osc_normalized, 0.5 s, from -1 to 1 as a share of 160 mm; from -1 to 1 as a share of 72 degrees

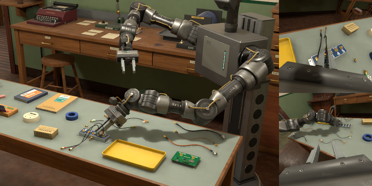R 570 -115 193, 30 83 -47, 94 -34 0, 40. L 831 142 39, 81 0 -59, 0 -100 0, 8. Camera 1331 1506 849, -42 -82 -40, -89 45 2

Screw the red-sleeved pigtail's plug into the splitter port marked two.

[0.000, 0.000, 0.000, 0.000, 0.000, 0.000, 0.27, 0.002, 0.003, 0.031, -0.002, -0.002, 0.001, 0.99]
